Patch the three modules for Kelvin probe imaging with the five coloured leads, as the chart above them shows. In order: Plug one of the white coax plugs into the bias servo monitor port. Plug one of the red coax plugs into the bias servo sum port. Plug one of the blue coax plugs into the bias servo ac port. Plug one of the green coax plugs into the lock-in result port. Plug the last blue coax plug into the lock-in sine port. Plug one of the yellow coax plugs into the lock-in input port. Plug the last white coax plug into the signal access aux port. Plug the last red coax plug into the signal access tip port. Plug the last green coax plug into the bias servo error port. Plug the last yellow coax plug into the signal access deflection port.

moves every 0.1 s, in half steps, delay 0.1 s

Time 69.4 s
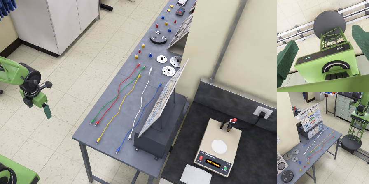C551 R399766431500600500585500448104e360613369

hold
B500496500
B500485500
B499470499
B499457499
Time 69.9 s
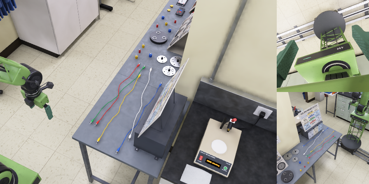C551 R402766430500600499585500448104e362613368

B500449499
B499446500
B499448499
B499456499
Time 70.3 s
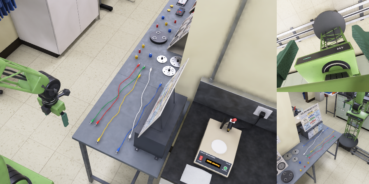C551 R425766418500600500585500447104e386613357

B499467499
B500482500
hold
hold
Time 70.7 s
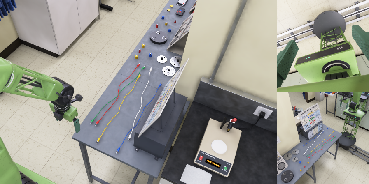C551 R434766414500600500585500447104e394613353

hold
hold
hold
hold
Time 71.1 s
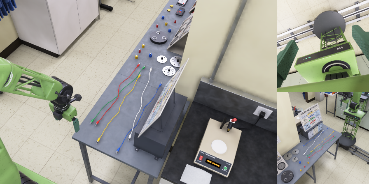C551 R433766415500600499585500447104e394613353

R512496521504508498500
R524492546506516495500
R533490561509526494500
R537486569511532491500
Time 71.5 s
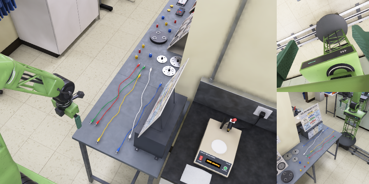C551 R437764423503600503578500438104e396614356

R541486572513536487500
R542486577513540485500
R541486574513540485500
R541486572511538484500
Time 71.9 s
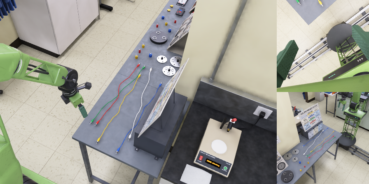C551 R445762437513599509560499420104e398614362

R541486572509536484500
R539486570507534486500
R534490560505526489500
R527490542504518491500
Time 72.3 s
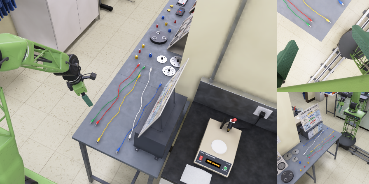C551 R454758454527596509536499407104e402616374

R515494525
hold
hold
hold
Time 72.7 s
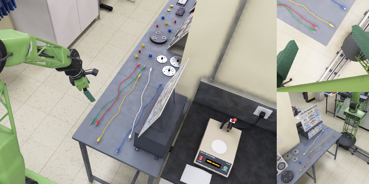C551 R456758457529595510532499405104e403616376

hold
R500504500
R500512500e500512500
R500524500e499526497
R500532500e499536497
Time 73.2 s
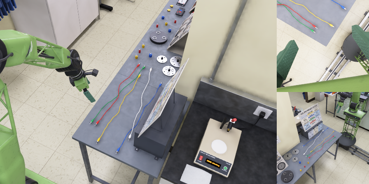C551 R456759457529595510532500405104e403617376

R500538500e500540500
R500548500e502542504
R500554500e504544508
R500550500e503544507
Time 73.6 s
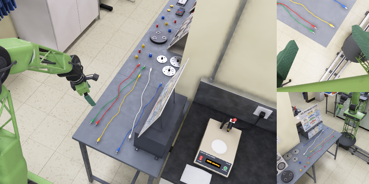C551 R456769457529595510532499405104e403628377

R500544500e502542501
R500540500e500542500
R500538500e499542497
R500540500e499542497
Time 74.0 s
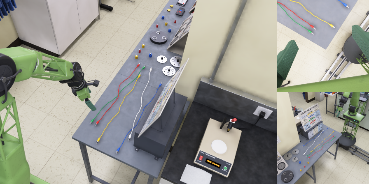C551 R456779457529595510532499405104e403637377

R500542500e500542500
R500542500e500542500
R500542500e500542500
R500542500e500542500
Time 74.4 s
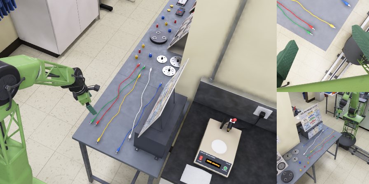C551 R456788457529595510532499405104e403646377

R500542500e500542500
R500542500e500542500
R500540500e500542500
R500542500e500542500
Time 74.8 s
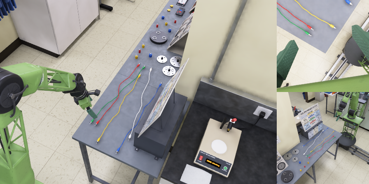C551 R456797457529595510532500405104e403656377

R500540500e498542499
R500540500e498542499
R500542500e500542500
R500542500e500542500
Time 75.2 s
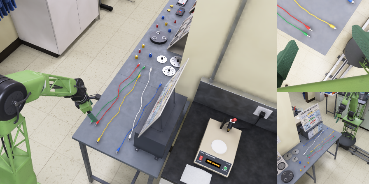C551 R456806457529595510532499405104e403665377

R500542500e500542500
R500540500e499542497
R500534500e497540493
R500524500e496534492
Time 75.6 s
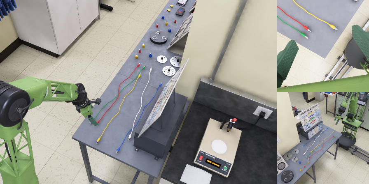C551 R456815457529595510532499405104e403674376

R500516500e496522495
hold
hold
R503502499500500500460
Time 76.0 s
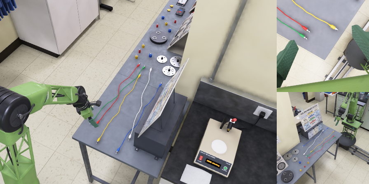C551 R456818457530595510532500405104e403677376

R519516504498494506460
R536530508494488513460
R548540511490482518460
R551540511488478521460
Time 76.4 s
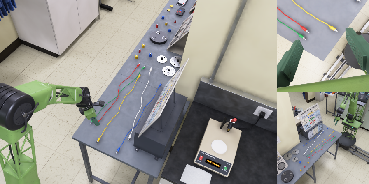C551 R461822458523597508538499408067e410679383

R556540510484474523466
R563544511481470524500
R563546511479466524500
R563544511476466525500
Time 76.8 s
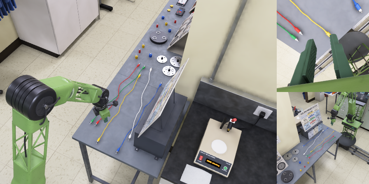C551 R474831460505600498557496418026e427686397

R561542510473466522500
R560542507472466520500
R562542506470468518500
R563544507469468517500
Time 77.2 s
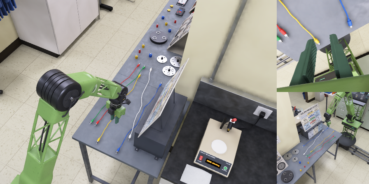C551 R485839462493598481575492434026e440695410

R562548506468468515500
R564552502468466512500
R562556499469468510500
R554562496471472507500
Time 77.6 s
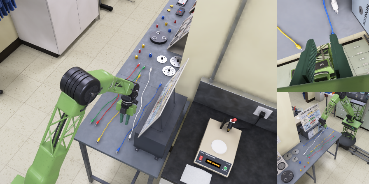C551 R499849464490589456589489457026e455710428

R537556492476476503500
R522548489482482502500
R510532490490488500500
R503516495
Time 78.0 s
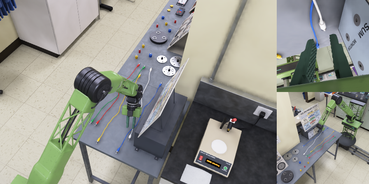C551 R508861462495579439596487475026e464724440

R498500499498500499500
hold
hold
R498506492500498500500
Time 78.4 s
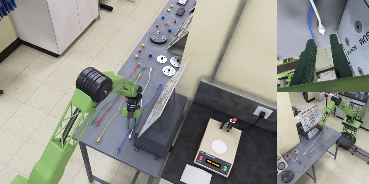C551 R508862462496578437596486477026e464725442

R499516480
R497528469501496498500
R496540463
R497540469500498500500
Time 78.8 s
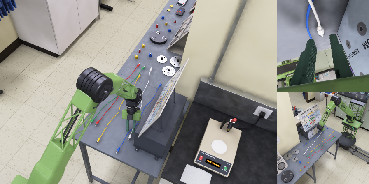C551 R508866458498578438597486479026e465725441

R500532483500498500496
R498520492
R499512497
R500508500
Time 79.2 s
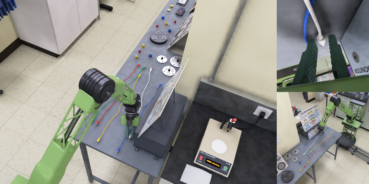C551 R507873453499578438597486480021e467728442

R500506500498500499479
hold
R503504499
hold
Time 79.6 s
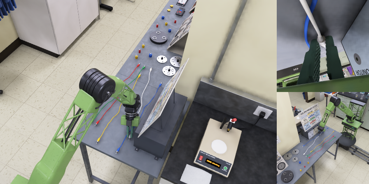C551 R507873453499578437597486481012e467728443

hold
hold
hold
R497476501502496501500
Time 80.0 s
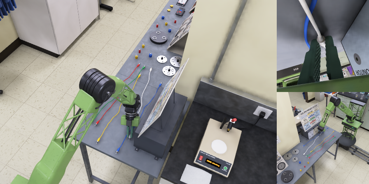C551 R507873453499578437597485480011e468728443

R491448503502490501500
R474426509502476501500
R462424517499462504500
R450426524499454504500
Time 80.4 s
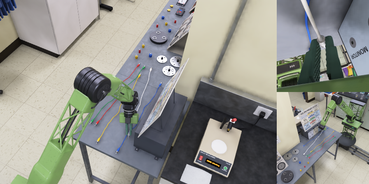C551 R504862455506578438599487493011e456718438

R445434528499450504500
R441448530498448506500
R441460530497448505500
R449480528497448505500
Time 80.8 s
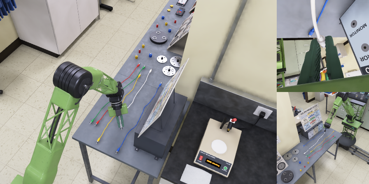C551 R491849460526578443595491531011e438707434

R465502522497448505500
R508526503498448506500
R548542482497448505500
R572548469497448505500
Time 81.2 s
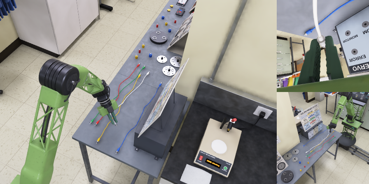C551 R488851463543578455576495565011e434705434

R576546467498448503500
R577538465498454503500
R571532466497464501500
R558522472498480499500
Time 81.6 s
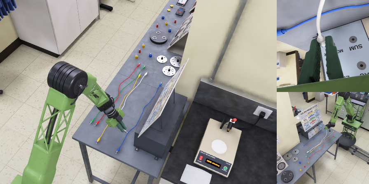C551 R503859457553579469551499586011e442707431

R541514479
R521506490
R507502497500500500500
hold
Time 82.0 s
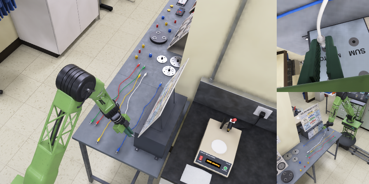C551 R512863453556578473543500590011e448708430

hold
R503500499
R506498499500498500500
R508498496500496500500
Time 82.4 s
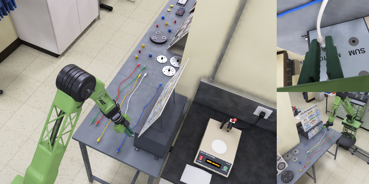C551 R512863453556578473543500590011e449708430

R509498494
R511500495
R509500497
R509500497
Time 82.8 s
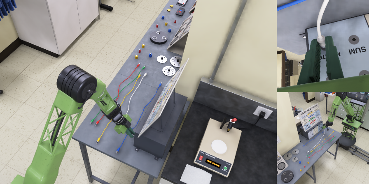C551 R514862452556579474542500591011e450708428

R511500495
R513500495
R515500493
R517500492
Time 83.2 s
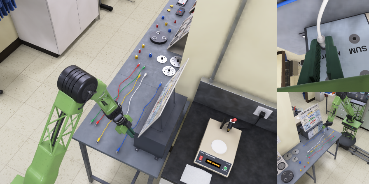C551 R515862451556579475542500591011e451708428

R518500491
R500500500500500500500
R500500500499500497500
hold
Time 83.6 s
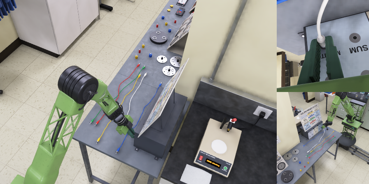C551 R516862451556579475542499591011e451708427

hold
hold
hold
R501500498
R500500500
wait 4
R497500501
hold
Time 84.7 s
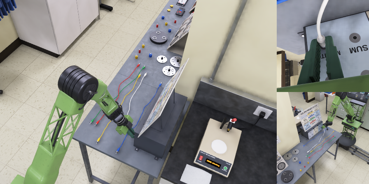C551 R516862451556579475542500591011e451708428

hold
R500500500
hold
hold
hold
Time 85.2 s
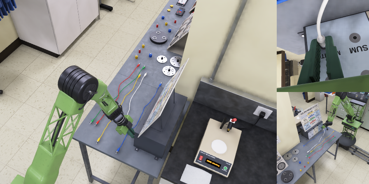C551 R516862451556579474542500591011e451708428

R500500500500500500514
hold
hold
hold
R493494503500504500500
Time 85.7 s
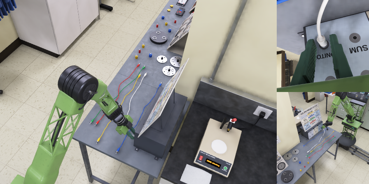C551 R516862451556579474542500591025e451708428

R479482510500512500500
R465470520500522500500
R456464526500532500500
R449466528500540500500
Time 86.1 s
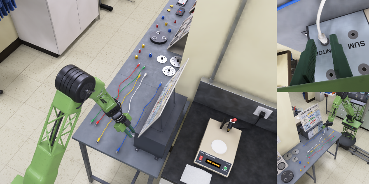C551 R511858454553579468552499585025e445706429

R444470532500546500500
R444476536499548502500
R444480536499548502500
R446486536499550502500
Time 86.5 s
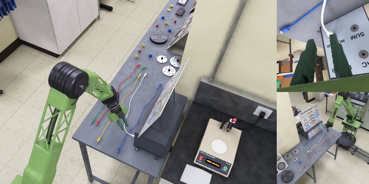C551 R499852461539579452578499563025e440707434

R447490534499550502500
R449496535499550502500
R448498537500548500500
R450502538500548500500
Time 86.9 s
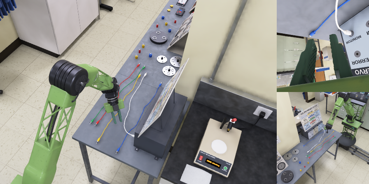C551 R487849468519579441595500531025e439712440

R450504538500550500500
R450508538499550502500
R448512540499550502500
R447516539500550500500
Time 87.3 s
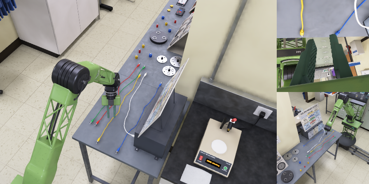C551 R475850477497579438600500495025e441717446

R444520539500550500500
R445528538500548500500
R449538533500544500500
R455540520502538501500
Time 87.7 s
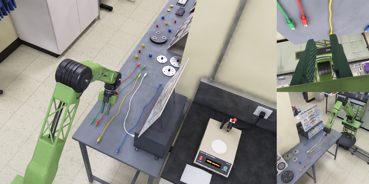C551 R463856485476579443592499460025e443722451

R468540507502530501500
R484536501500520500500
R494518498
hold
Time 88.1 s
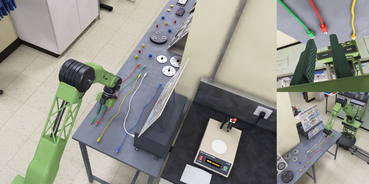C551 R457863487466579449583499444025e445724453

hold
hold
hold
hold
R501502498
